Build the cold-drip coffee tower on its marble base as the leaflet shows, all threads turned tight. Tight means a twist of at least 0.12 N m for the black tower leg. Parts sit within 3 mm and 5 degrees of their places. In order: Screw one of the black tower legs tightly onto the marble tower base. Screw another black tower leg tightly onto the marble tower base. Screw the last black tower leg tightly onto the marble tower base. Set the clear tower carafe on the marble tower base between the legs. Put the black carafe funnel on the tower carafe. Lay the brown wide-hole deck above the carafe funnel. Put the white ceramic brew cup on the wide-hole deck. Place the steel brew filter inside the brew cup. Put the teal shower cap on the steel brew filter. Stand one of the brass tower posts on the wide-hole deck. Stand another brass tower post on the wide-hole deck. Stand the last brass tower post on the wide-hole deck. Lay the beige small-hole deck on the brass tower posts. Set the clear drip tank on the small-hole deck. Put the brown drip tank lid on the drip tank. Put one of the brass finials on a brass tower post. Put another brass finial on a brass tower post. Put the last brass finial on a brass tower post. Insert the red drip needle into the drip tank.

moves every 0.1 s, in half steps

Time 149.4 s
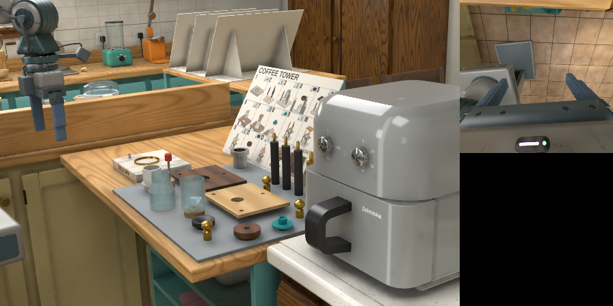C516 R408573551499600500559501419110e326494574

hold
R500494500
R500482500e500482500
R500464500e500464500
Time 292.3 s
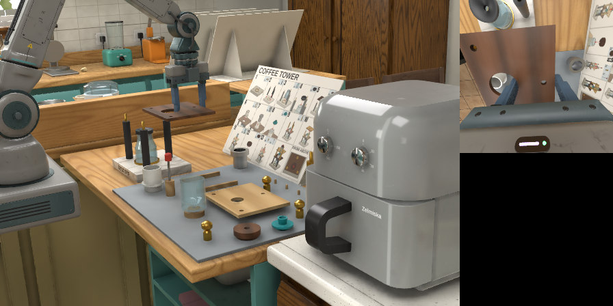C516 R469588664501600500587500549066e404483625

R412498593
R417498592
R429502576e475502529
R447508557
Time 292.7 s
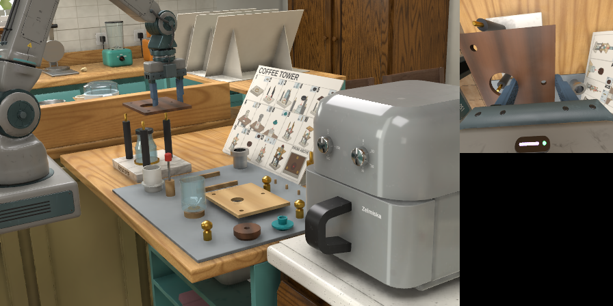C516 R453587681500600500587500550066e398483629

R468520536
R483526517
R494520506
R499508501
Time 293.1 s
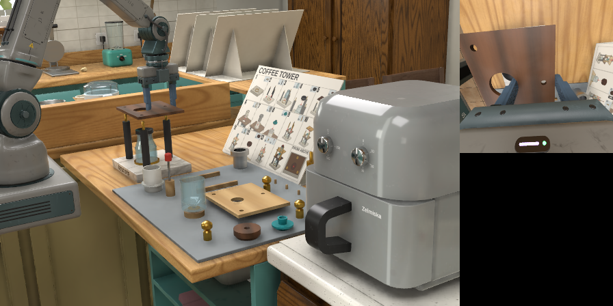C516 R448592686500600500587500550066e397484633

hold
hold
R500502500500498500500
R499506501499498499500
R499510501
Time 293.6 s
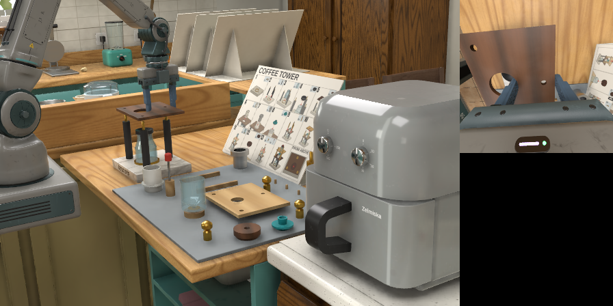C516 R448592687501600500586500550066e398484633

R500512500
R500510500
R500510500
R500510500
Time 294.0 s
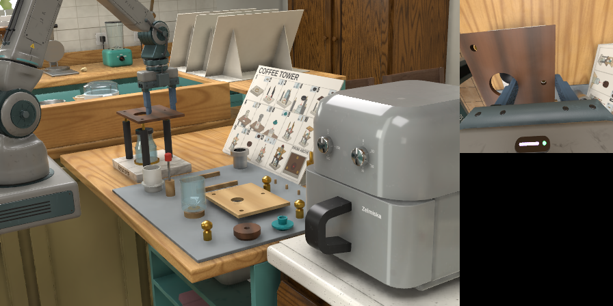C516 R448595687501600500586499550066e398485634

R500512500
R501512499
R500512500
R500512500
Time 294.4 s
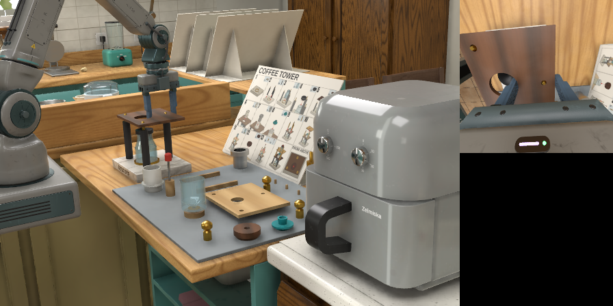C516 R448597687501600500586499550066e399485635

R500510500
R500510500
R500506500
R500506500
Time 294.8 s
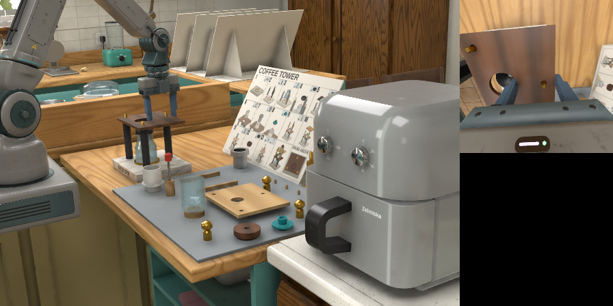C516 R448599687501600499586499550066e400486636

R500504500
R499506499
hold
R500506500
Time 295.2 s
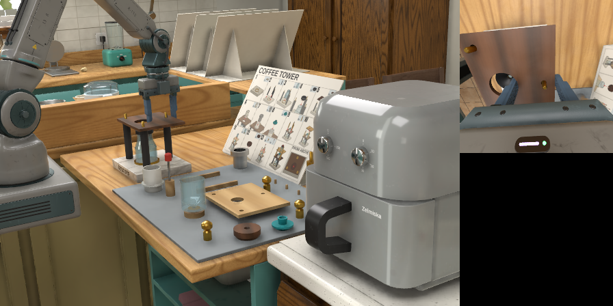C516 R448600687500600499586500550066e400486637

R500498500
hold
hold
hold
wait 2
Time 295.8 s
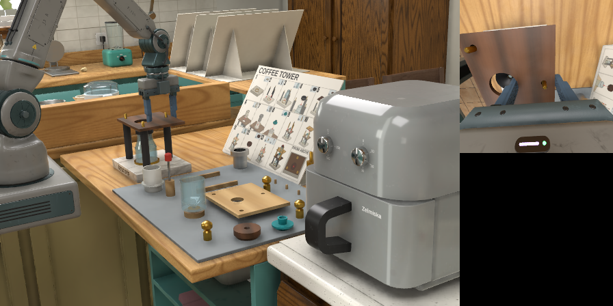C516 R448600687501600499586500550066e400486636

R501500499500500500514
hold
hold
hold
R500488500
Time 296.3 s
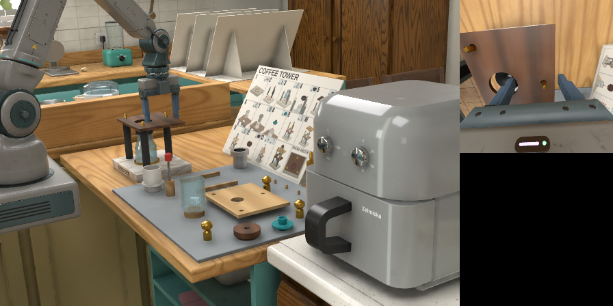C516 R448600687501600499586500550080e400486636

R499464499
R500448492500514500500
R500446480500540500500
R498460459500568500487
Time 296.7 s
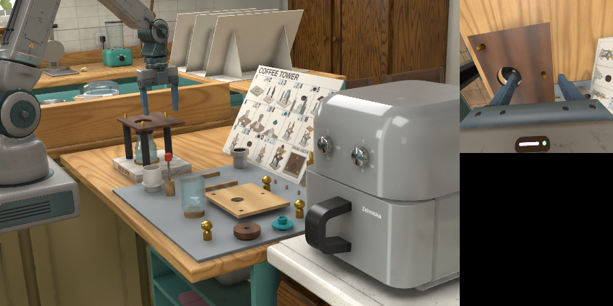C516 R448592685501600499592499540080e397483632

R497474434501588501500
R496486412501598501500
R498492404503600500500
R497496402500600500500
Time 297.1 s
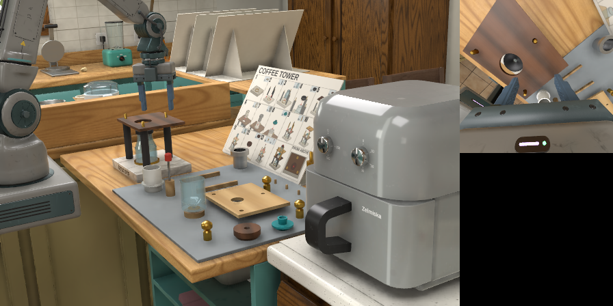C516 R447588670500600500597500477067e390479624

R495498401500600500500
R496500404500600500500
R497506408501600501500
R499514424501602501500
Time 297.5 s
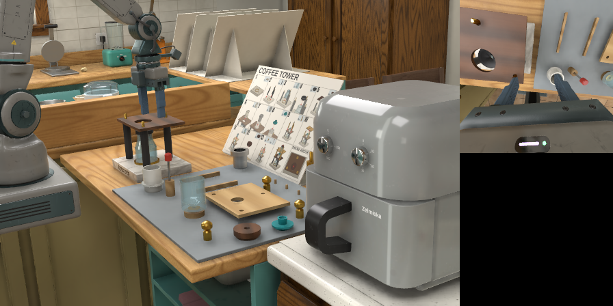C516 R447588650500600500559500420067e385476614

R499528446500602500500
R498548456500600500500
R498570451500600500500
R499580443501600501500
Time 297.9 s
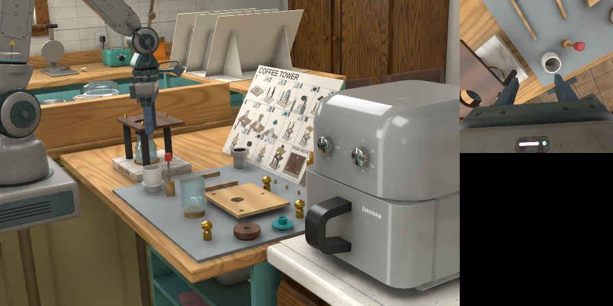C516 R446597640500600500493500400067e387477615

R499580443501600501500e540516545
R499570458500582500500
R498560473500552500500
R498542487500522500500
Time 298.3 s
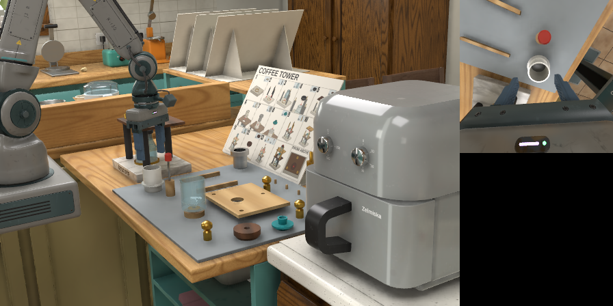C516 R446611631500600500441500420067e396480623

R500520494500506500500
hold
hold
hold
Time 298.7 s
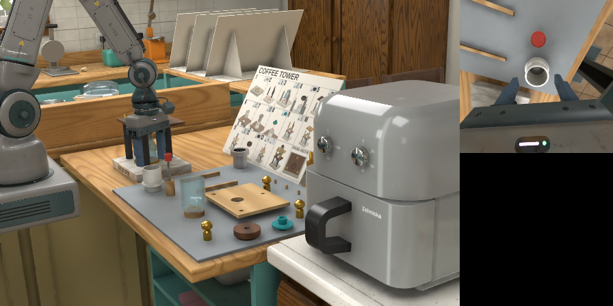C516 R446614630500600500438500421067e398481625

R501522499
R500542497
R500552497500500500500
R500542500
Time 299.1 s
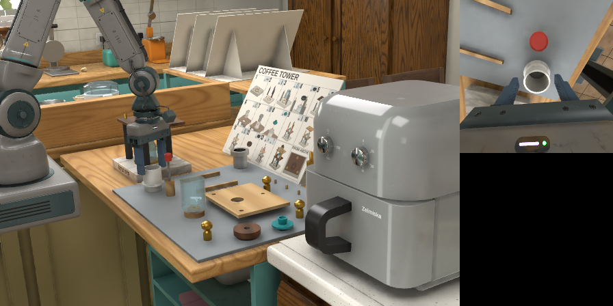C516 R446620630500600500438500421067e403484627

R499526499
hold
hold
R500498500500500500460
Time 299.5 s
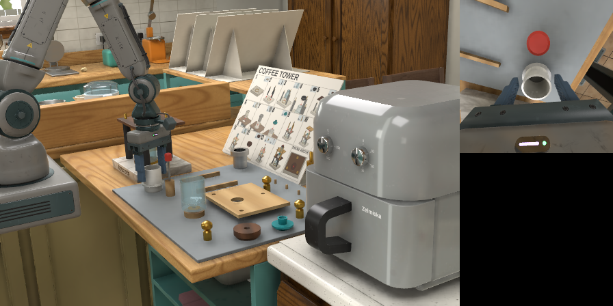C516 R446624630500600500438500421067e407486628

R500500500500500500460
R500500500500500500460
R500500500500500500490
R500500500500500500490
R500500500500500500490
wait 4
R500478500
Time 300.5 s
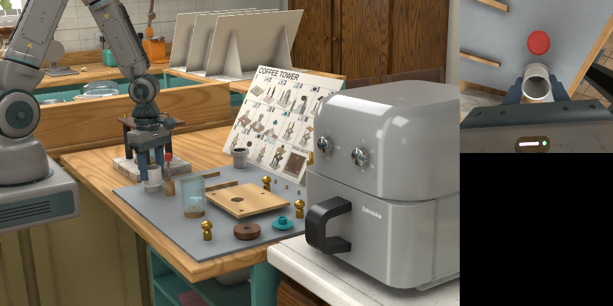C516 R446623630500600500438500421049e407486628

R499454501500498500500
R497428511500484500500
R493414521500468500500
R491396538500446500500
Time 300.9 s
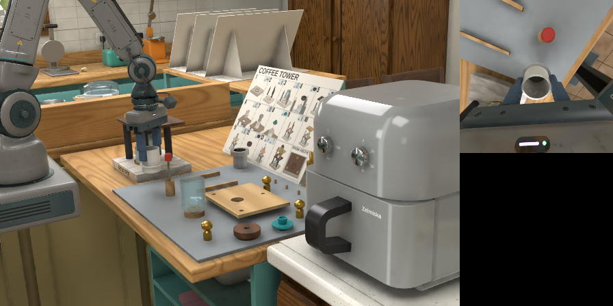C516 R445609633500600500451500413049e395480623

R488382550500430500500
R487376557499424499500
R488380558499426499500
R488398558499430501500
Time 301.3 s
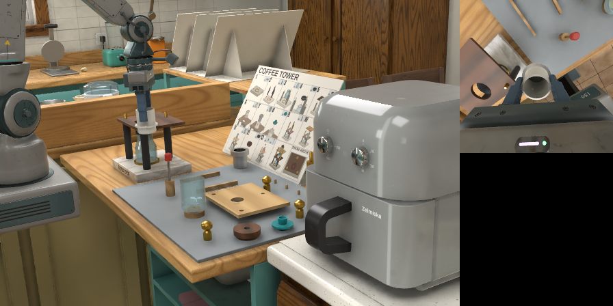C516 R443585644501600500500500400049e381475609

R487420560499432501500
R486450575499434501500
R480474592500436500500
R476492611500438500500
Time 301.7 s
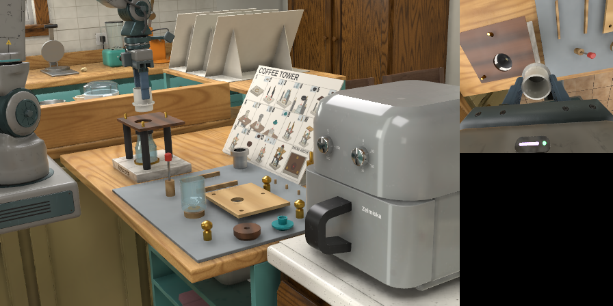C516 R439575660500600500544500410049e379475609

R475504615500438500500
R478520598501440501500
R484534574501446501500
R492542543501466501500
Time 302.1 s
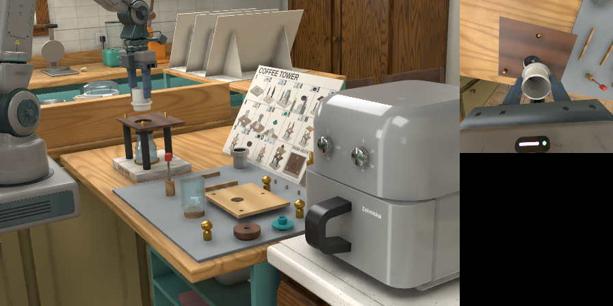C516 R435580678500600500575500434049e383477621

R496540521501484499500
R499526507
R499510501
hold
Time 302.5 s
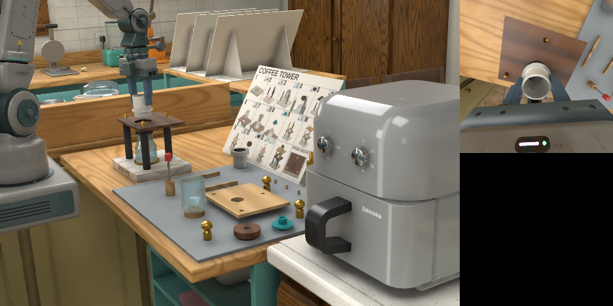C516 R435585680500600500578500437049e385478624

hold
hold
R500502500
R500506500
R500510500
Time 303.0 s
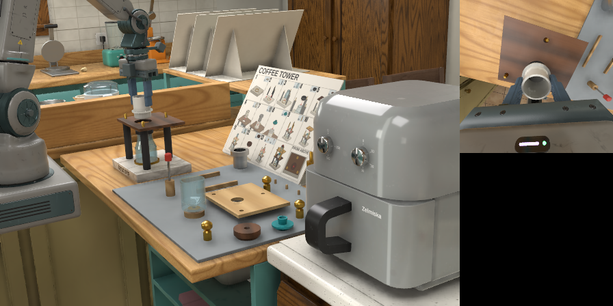C516 R435586680500600500578500437049e385478625

R500512500
R500512500
R500510500
R501510499
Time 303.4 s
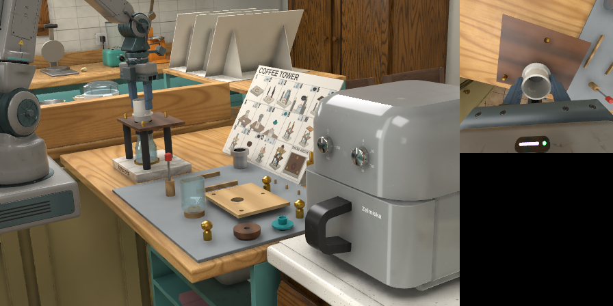C516 R435588680500600500577500437049e386479626

R501510499
R500512500
R500512500
R500512500
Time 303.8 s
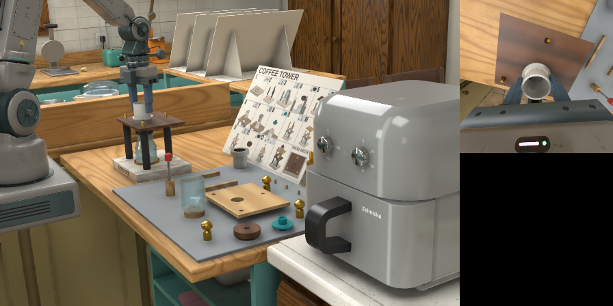C516 R435590680500600500577500437049e386479627

R500512500
R500510500
R499510499
R499508499
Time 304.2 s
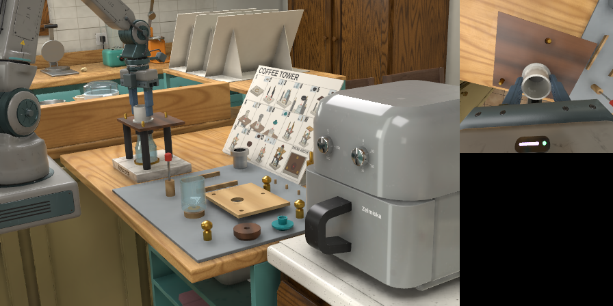C516 R435593680500600500577500437049e387480628

R500506500
R500500500
hold
hold
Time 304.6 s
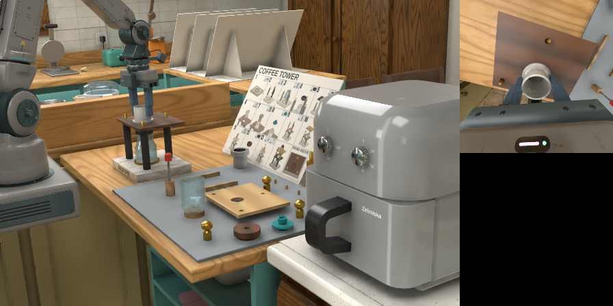C516 R435593680500600500577500437049e387480629

hold
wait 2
R500500500500500500512
hold
hold
